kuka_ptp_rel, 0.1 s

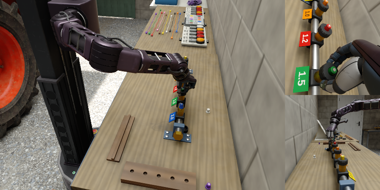R joints 94 46 -112 90 109 -36 -26, 546 -137 952, 0 0 -100, 53 85 0, 30, tips 12 18 105, 20 60 106, 6 60 105, -8 33 55, -18 33 49. Torso joints 699. Base. Camera 512 -911 1495, -15 79 -60, 98 19 0

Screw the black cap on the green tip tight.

PTP_REL {A1 2.12, A2 0.02, A3 -3.28, A4 2.39, A5 -5.09, A6 3.28, A7 9.73}
GRIP(14.3)
SET_thumb({thumb_x -0.2, thumb_y -1.9, thumb_z 0.1})
SET_index({index_x 0.0, index_y 4.1, index_z 0.1})
